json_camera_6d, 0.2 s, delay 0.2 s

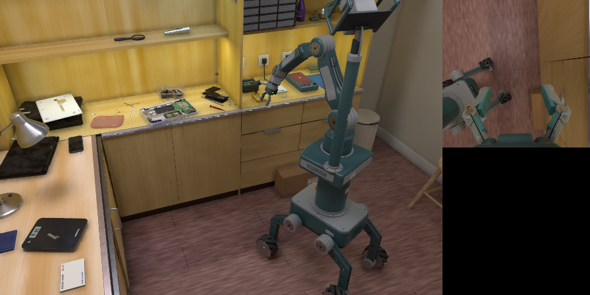R 250 -264 2154, -40 82 40, -30 -53 79, 65. Base. Camera 1141, -2 -83 -56
{"arm": {"position": [0.250, -0.264, 2.154], "rotation": [-0.868, -0.194, -0.458, -0.300, -0.531, 0.792], "gripper": 0.065}, "base": [0.000, 0.000, 0.000]}

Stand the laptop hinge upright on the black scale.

{"arm": {"position": [0.250, -0.264, 2.154], "rotation": [-0.868, -0.192, -0.457, -0.299, -0.532, 0.792], "gripper": 0.065}, "base": [-0.023, -0.016, -0.050]}
